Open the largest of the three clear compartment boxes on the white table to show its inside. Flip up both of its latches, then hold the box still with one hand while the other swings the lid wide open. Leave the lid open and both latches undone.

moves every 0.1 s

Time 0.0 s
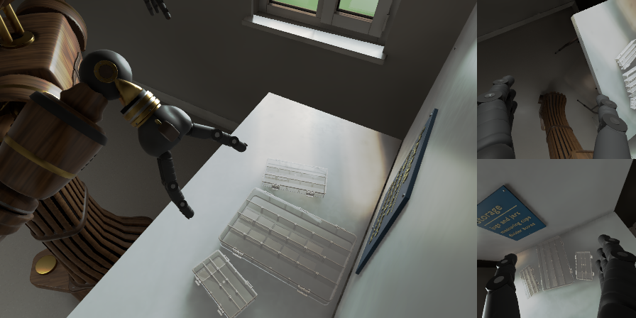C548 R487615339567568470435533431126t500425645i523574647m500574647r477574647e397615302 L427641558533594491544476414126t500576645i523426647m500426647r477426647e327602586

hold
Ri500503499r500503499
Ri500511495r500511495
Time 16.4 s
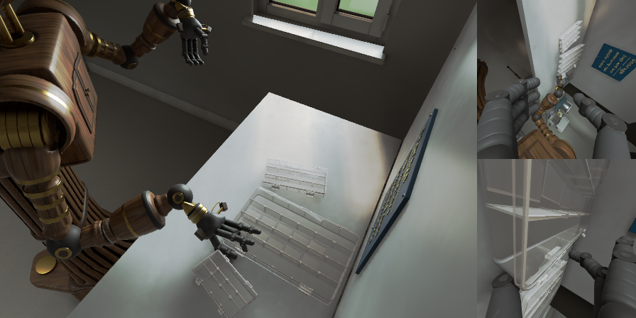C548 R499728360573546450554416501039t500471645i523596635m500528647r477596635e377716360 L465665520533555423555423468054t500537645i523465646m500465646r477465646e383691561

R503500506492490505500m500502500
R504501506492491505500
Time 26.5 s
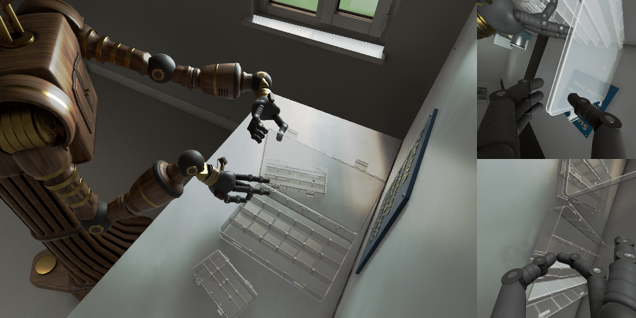C548 R505723402566575499575434498000t500492639i523591638m500507641r477591638e393718382 L524676428509512401593533513037t500526644i523472646m500472646r477472646e434660493

R503514498510507513500t500487506i500511492m500511506r500510492 L505497498498497510500t500495499i500504500m500504500r500504500
R504516497510508514500t500483507i500511492m500510505 L505498498499497510500t500493499i500505500m500505500r500505500
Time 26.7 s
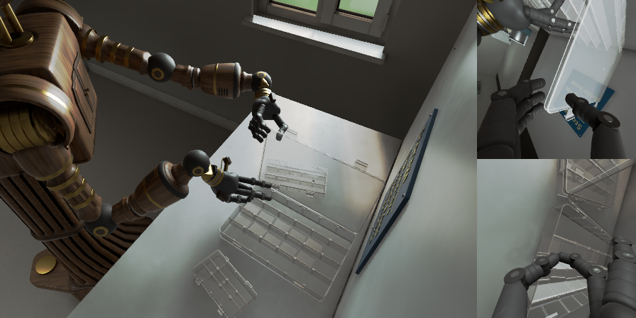C548 R505724402560580501580441489000t500496638i523592638m500510643r477592638e398717379 L525676428511511401590541514031t500523643i523475646m500475646r477475646e434659493

R504518497509508513500t500488508i500510491m500503503r500511491 L505499498499497509500t500496500
R501518499505505509500t500491507m500497501 L506501498499498508500t500493499i500505500m500505500r500505500
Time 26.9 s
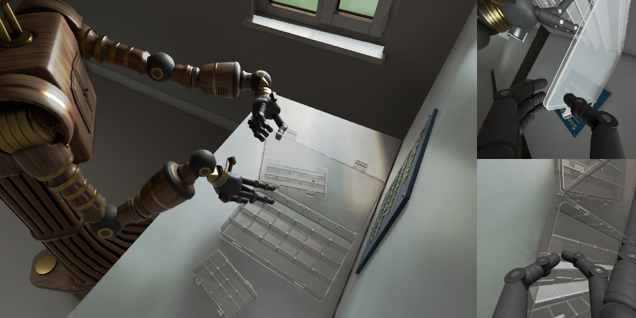C548 R506725402552585504584450479001t500497637i523600632m500516646r477600631e404715376 L525675428512511401587547516025t500520643i523477646m500477646r477477646e434660493

R498517501t500491507 L506501498499498506500t500493498i500505499m500505499r500505499
R497515503t500491508i500502499m500495500 L504500499499499503500t500493498i500505499m500505499r500505499
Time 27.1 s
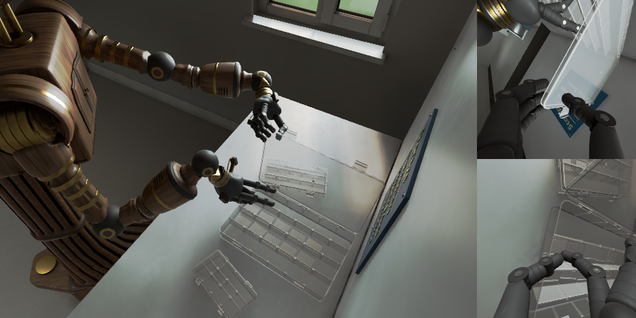C548 R505726402550587504585453477000t500502636i523602629m500514647r477602629e404715376 L526675427513511402584551517019t500517642i523480645m500480645r477480645e434659492

R496513504m500494500 L502501499t500506503i500499501m500499501r500499501
R497512504t500489509m500493499
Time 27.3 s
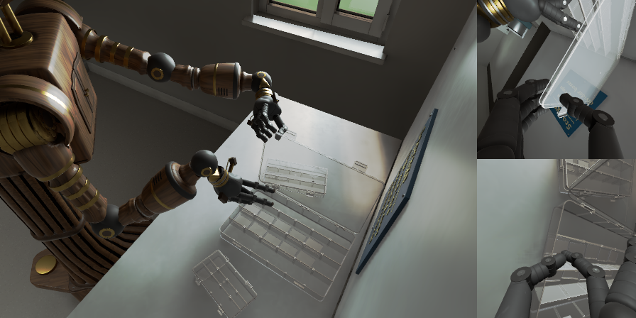C548 R504726402550587504585453477000t500505636i523603628m500514648r477603629e403716377 L526675427513511401584552517015t500514641i523482645m500482645r477482645e434659492

Rt500489509m500491498 Lt500508503
Rt500488509m500490498
